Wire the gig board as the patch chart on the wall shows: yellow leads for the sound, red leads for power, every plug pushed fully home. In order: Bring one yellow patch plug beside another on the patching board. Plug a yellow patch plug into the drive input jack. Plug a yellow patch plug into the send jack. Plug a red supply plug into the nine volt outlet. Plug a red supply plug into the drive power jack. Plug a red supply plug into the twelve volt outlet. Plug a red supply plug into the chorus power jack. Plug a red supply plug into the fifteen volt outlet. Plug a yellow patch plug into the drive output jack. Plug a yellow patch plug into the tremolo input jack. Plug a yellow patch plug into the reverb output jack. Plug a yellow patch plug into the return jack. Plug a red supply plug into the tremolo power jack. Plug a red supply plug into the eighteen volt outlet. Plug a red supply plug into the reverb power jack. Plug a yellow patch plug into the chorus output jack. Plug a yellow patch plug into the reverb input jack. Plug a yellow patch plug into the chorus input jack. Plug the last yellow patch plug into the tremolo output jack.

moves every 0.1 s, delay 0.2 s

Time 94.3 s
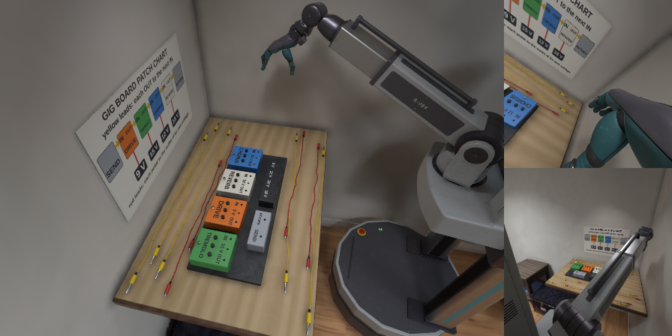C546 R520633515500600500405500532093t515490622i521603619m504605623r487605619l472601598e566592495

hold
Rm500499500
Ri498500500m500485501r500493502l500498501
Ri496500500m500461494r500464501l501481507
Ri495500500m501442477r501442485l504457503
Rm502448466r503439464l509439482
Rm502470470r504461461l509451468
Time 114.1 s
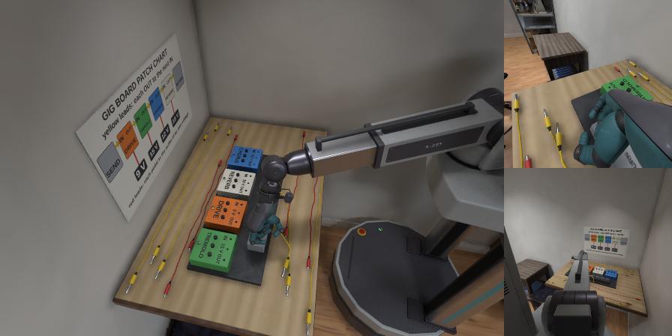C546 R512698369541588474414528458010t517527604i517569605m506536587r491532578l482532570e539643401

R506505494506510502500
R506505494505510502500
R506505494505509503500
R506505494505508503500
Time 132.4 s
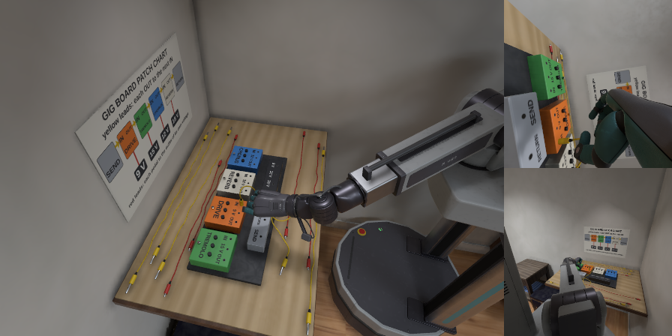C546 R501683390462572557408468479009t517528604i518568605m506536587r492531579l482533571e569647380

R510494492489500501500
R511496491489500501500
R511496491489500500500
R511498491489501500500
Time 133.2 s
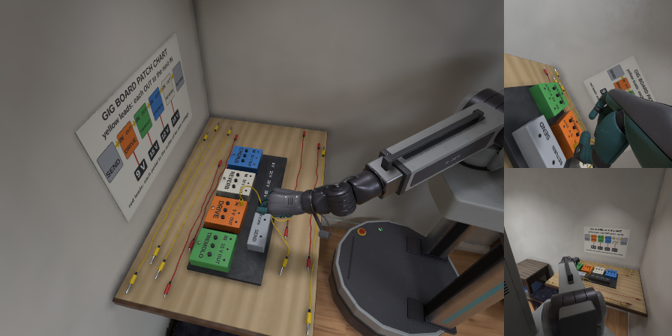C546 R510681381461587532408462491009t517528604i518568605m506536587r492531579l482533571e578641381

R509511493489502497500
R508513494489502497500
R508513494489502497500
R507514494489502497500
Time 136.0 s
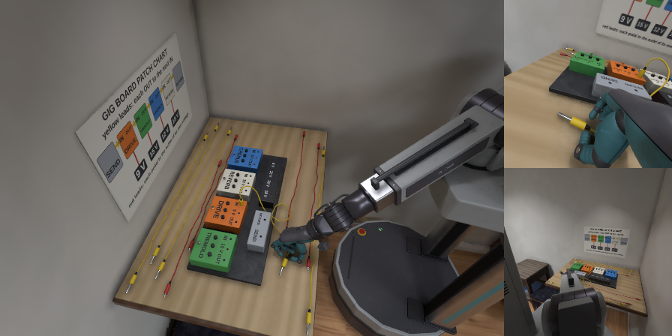C546 R525721365485592464408500539009t517528604i518568605m506536587r492531579l482533571e580665385

R498506497
R499505499
R499505499
R499504500500500499500
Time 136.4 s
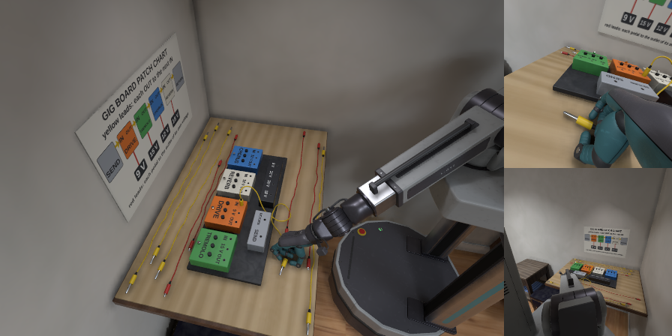C546 R524722364485592464408500539009t517528603i518568604m506536587r492531579l482533571e579667383

Rt501499501i500500502
R499503500t501502501i500499501
Rt500504501i500497501
Ri500496501
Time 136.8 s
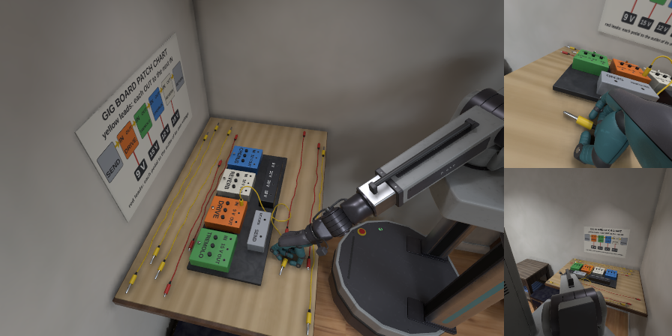C546 R524722364485592464408500539009t517528604i518567604m506536587r492531579l482533571e579667383

Rt500504500
R500502500i500496500
Rt500503500i501496500
R500503500i501496500
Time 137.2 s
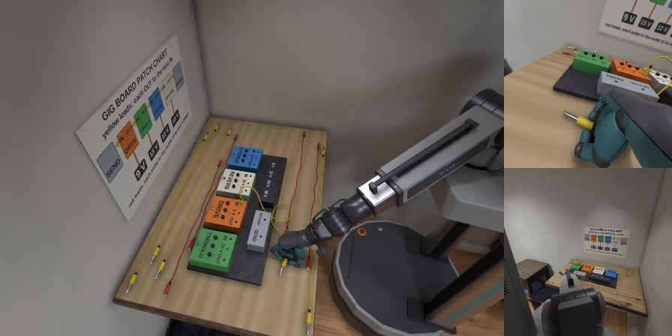C546 R524722363485592464408500539004t518531604i518565605m506536587r492531579l482533571e579667383

Rt500502500i501496499
R499502501t500502501i500496500
Rt500503501i500496500
R499502501t500503501i500501501
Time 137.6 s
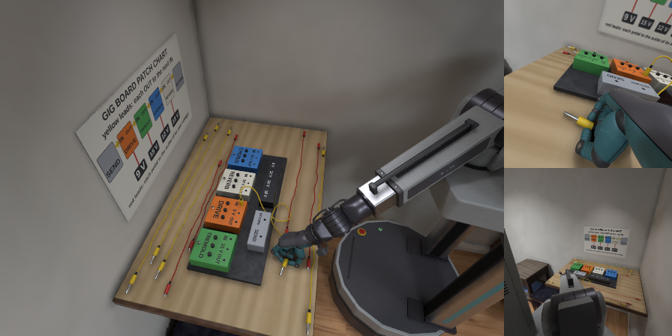C546 R524723363485592464408500538000t518533603i519560604m506536587r492531579l482533571e579667383

Rt500503499i500497498m500500499r500500498l500500499
Rt501507496i502492495m500499496r500499496l501499496
Rt501512494i502487492m500498496
Rt501511495i502489493m500498496r500499496l502499496
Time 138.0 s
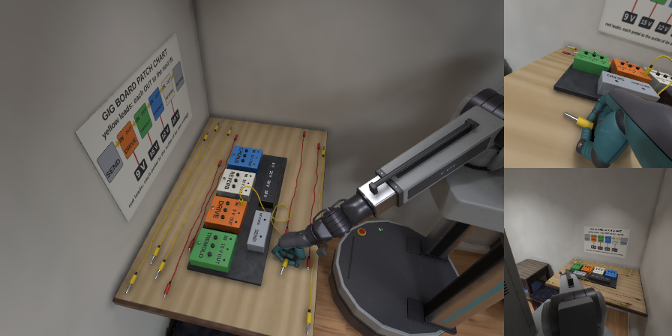C546 R524723363485592464408500539000t518535603i519559604m506536586r492531577l482532569e579667383

Rt501512495i500488493m500498496r500499496l502500496
Rt501512494m500498496r500499496l502500496
Rm500499496r500499496l501499496
Rm500499496r500499496l500499496
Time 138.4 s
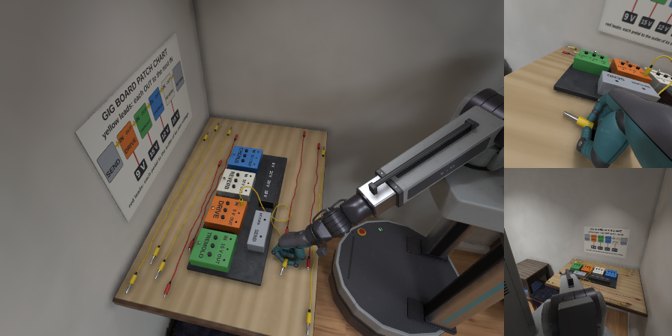C546 R524723363485592464408500539000t518536603i519558603m507533580r492530573l484531564e579667383

Rm500499496r500499496l500499496
R499500502m500499496r500499496
R500495502500500501500m500499496r500499496l500500498
R502488505500500502500
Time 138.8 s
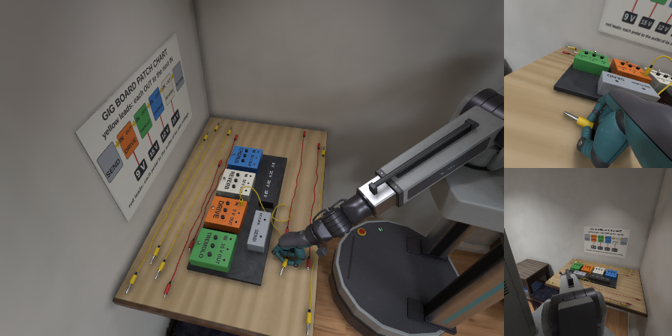C546 R524722363485592464408500539000t518536604i519558603m507532576r492529569l484530559e579667383

R506482509501500502500t501508495i502491495m500500497r500500496l500501499
R507482512504499501500t500504497i501495498m500500497
R506487510507498500500
R504492507509497500500i501494497m500501498r500501498
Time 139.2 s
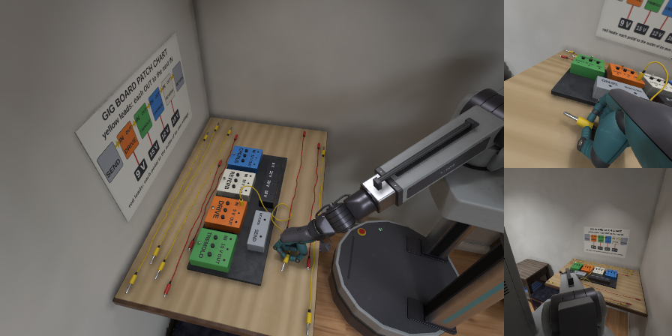C546 R526716366483593467408497538000t518536604i519559604m507532572r492528565l483531557e582662385

R503494506510496500500r500501498
R503494507510496499500
R503494507510496499500
R502493507510496499500
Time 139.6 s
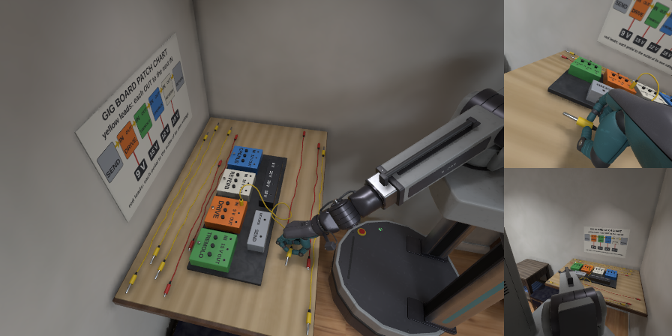C546 R528713369485597479406492532000t518536604i519559605m507533570r492529564l483531556e583658384

R502493507510496500500
R501492506510497500500
R501492505510497499500
R500492505510497499500
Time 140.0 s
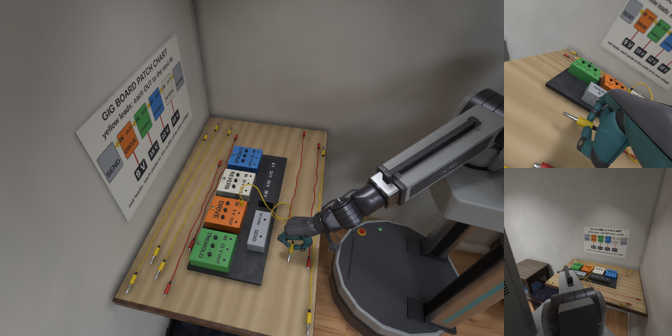C546 R529710372486599493404488526000t518536604i519559605m507533570r492529564l483531556e584655383

R500491505510497500500
R499491505510497500500
R498491504510497499500
R498491504511497499500
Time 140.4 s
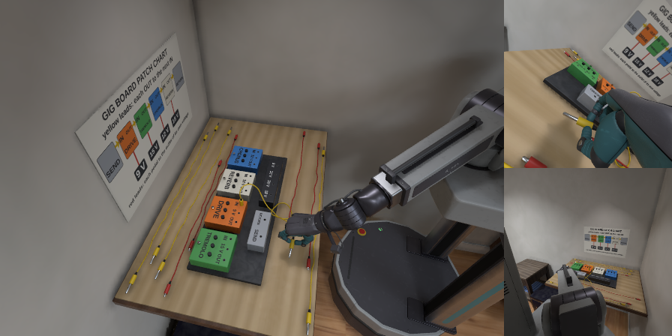C546 R529707374487599507403486519000t518536604i519559605m507533570r492529564l483531556e584653380

R498490504511497499500
R498490504510497499500
R496491503510497500500
R496491503510497500500
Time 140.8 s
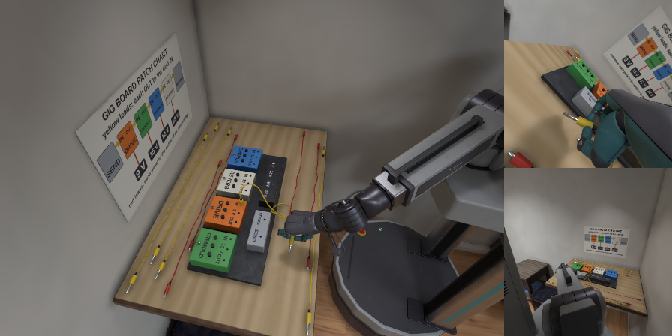C546 R528703376487597521402484513000t518536604i519559605m507533570r492529564l483531556e583650377

R496491503511498499500
R496491503511498499500
R495491502511498499500
R495491503510499499500
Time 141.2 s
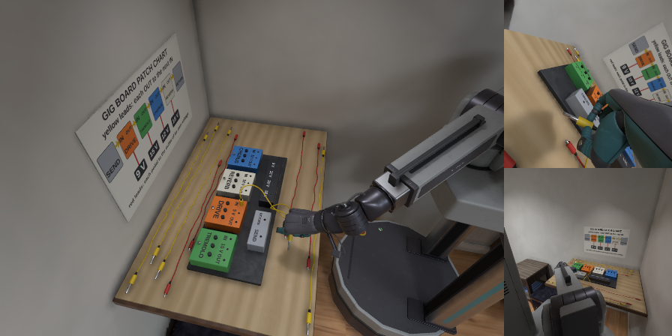C546 R527699377487592536402484506000t518536604i519559605m507533570r492529564l483531556e582649373

R495491503510499499500
R494492503511499499500
R493492502511499499500
R492492502511499498500
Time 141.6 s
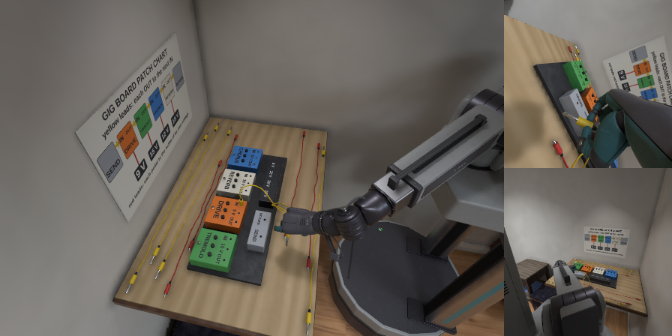C546 R525695379487586549401484502000t518536604i519559605m507533570r492529564l483531556e579648369

R492492502511499498500
R492493502511500498500
R492494502510500498500
R491495502510500498500
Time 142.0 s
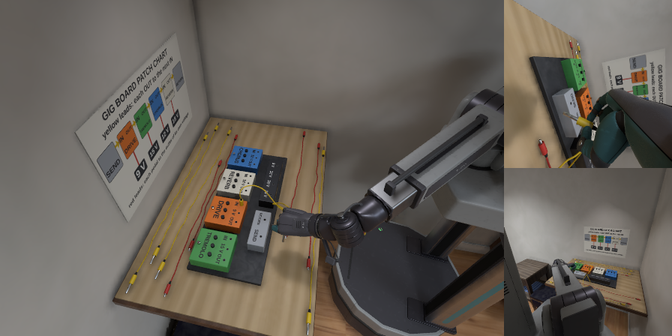C546 R522691380489577562401487498000t518536604i519559605m507533570r492529564l483531556e576648365

R491495502511501498500
R490495502511501498500
R490497501510501498500
R489498502510501498500
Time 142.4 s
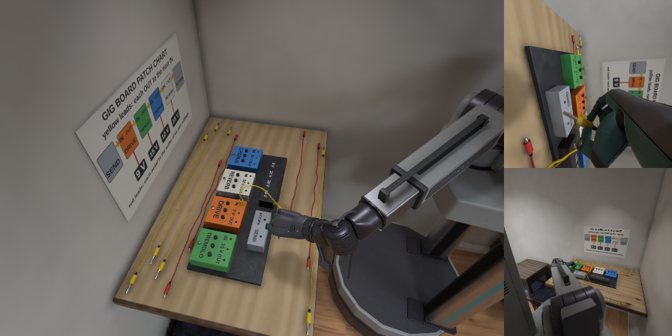C546 R518689380491567574401490497000t518536604i519559605m507533570r492529564l483531556e571649360

R489498502511501497500
R489498502511502497500
R489499501510502497500
R489500501510502497500
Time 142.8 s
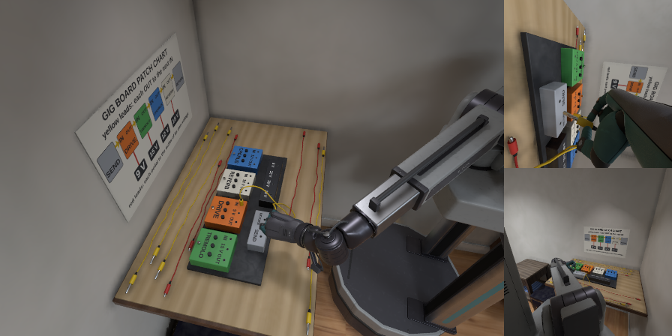C546 R514688381495555583400494498000t518536604i519559605m507533570r492529564l483531556e564652355

R489501501510502497500
R487503502509502497500
R483508502507502497500
R482512502506502497500
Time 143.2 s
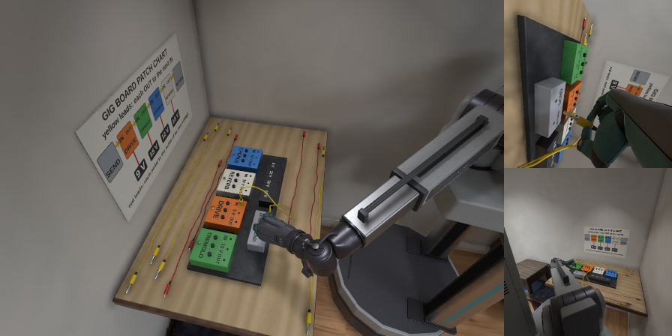C546 R509688381500543590400498501000t518536604i519559605m507533570r492529564l483531556e557656351

R488514502t500504498i501493495
R494512502501501499500
R498506501
hold
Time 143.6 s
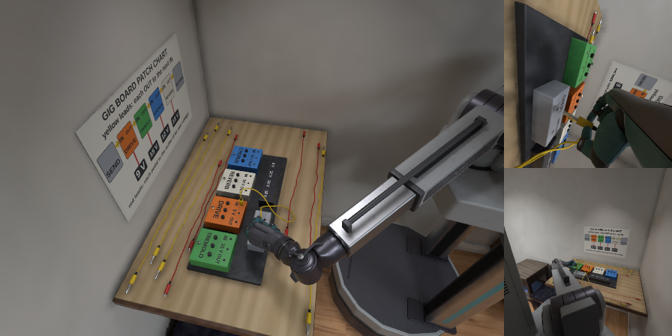C546 R504693382503537593400501503000t518536604i519559604m507533570r492529564l483531556e551662349

R500500501
hold
R500501501501500500500
R499504500503500500500
R499505500503500500500
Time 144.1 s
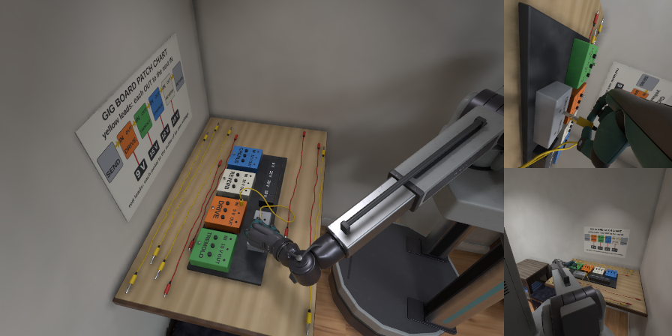C546 R504693382503537593400501503000t518536604i519559604m507533570r492529564l483531556e551663348

R499504501502500500500
R499504501
R499505501
R500505501
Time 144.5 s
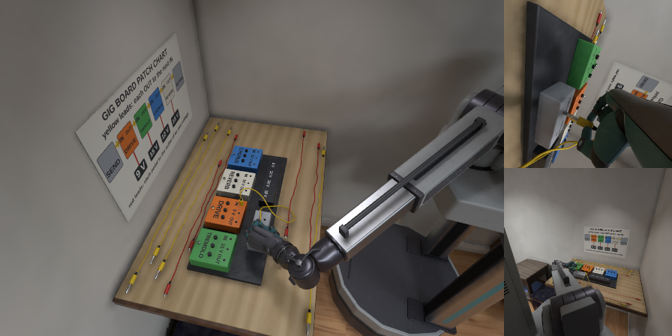C546 R504695382503534594400501503000t518536604i519559604m507533570r492529564l483531556e550666347

R500505501
R499504501
R499502501
hold
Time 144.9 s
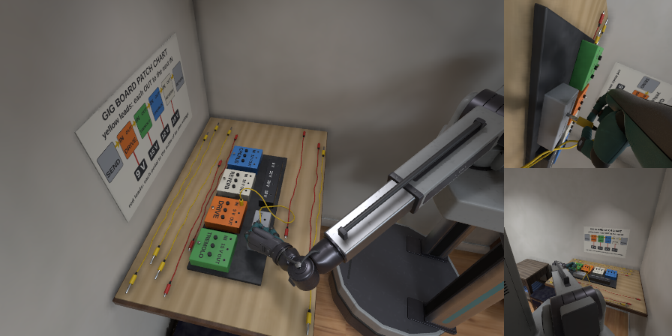C546 R504697382503534594400501503000t518536604i519559604m507533570r492529564l483531556e550668347

hold
R500501501t501507496i501492495
R500503501i501491495
R500504501
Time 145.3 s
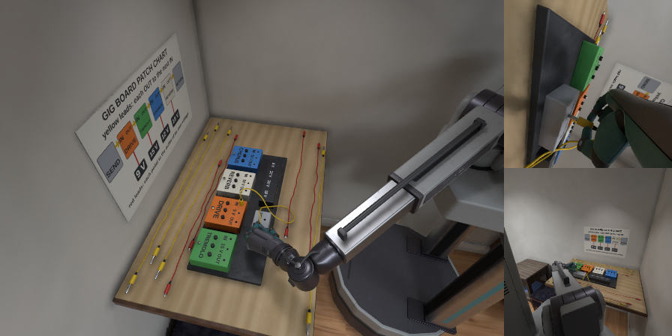C546 R504697381503534594400501503000t518536604i519559604m507533570r492529564l483531556e550668347

R499505501t501509495i502489494
R499507501t502511494i503487492
R499507502t502513493i503486491
R499506502t502515491i503485489
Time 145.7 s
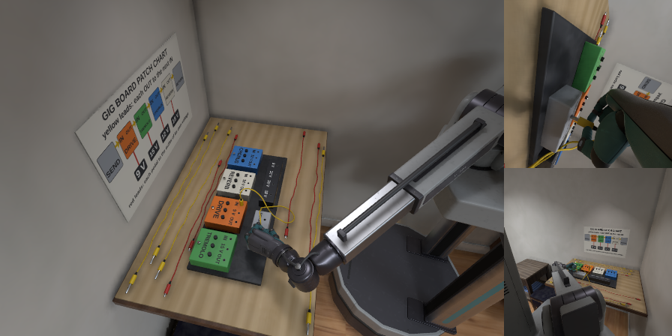C546 R504699381503534594400501503000t517536603i519559604m507533570r492529564l483531556e550670347

R499507501t503516490i504483488
R499508501t504517489i504483487
R500509501i503483488
R500509502
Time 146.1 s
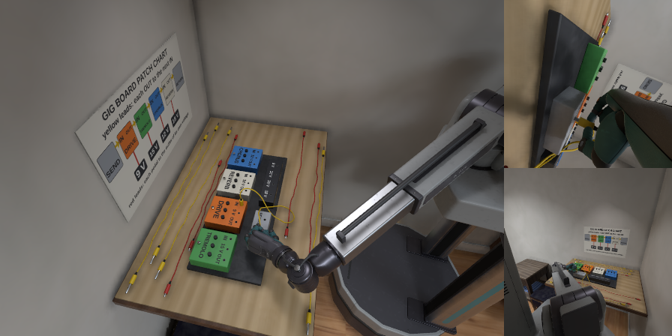C546 R504701381503534594400501503000t516536604i519558603m507533570r492529564l483531556e550671347

R500509502
R499509502
R499510501
R499510502
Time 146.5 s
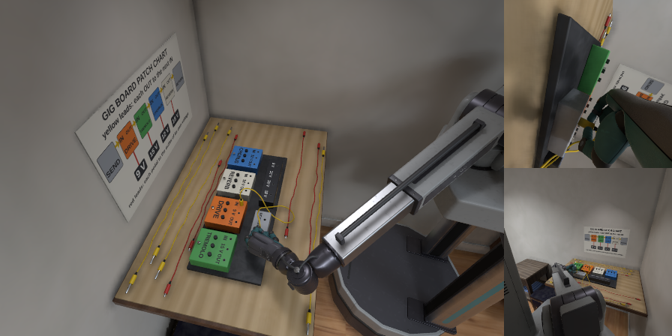C546 R504703381503534594400500503000t516537604i519558603m507533570r492529564l483531556e550673347

R499500501500500500500
hold
hold
hold
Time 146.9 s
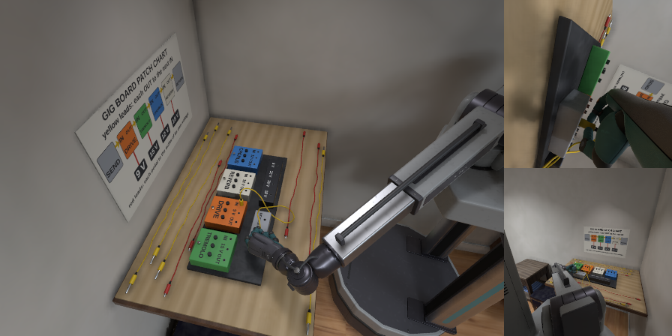C546 R504703381503535594400500503000t516536604i520557602m507533570r492529564l483531556e550673347

hold
R499500502
R499498502
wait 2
Rt502514491i502488492
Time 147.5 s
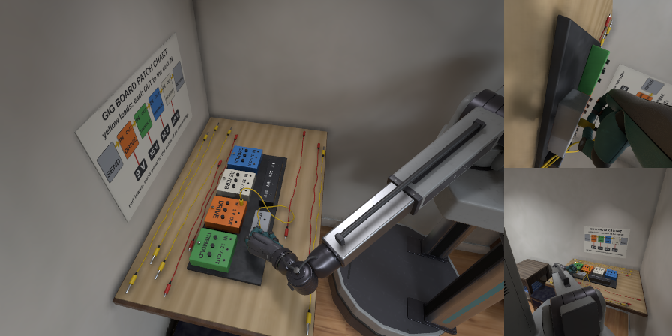C546 R504703381503534594400500503000t517536604i520557602m507533570r492529564l483531556e550673347

Rt501505497i501496498r500500499
Rt500499500i500501500r500500501l499500500
Rr499500500l499500500
Rt500499500r500500499l501500500
Rt500499500i499500500r500500499l501500500
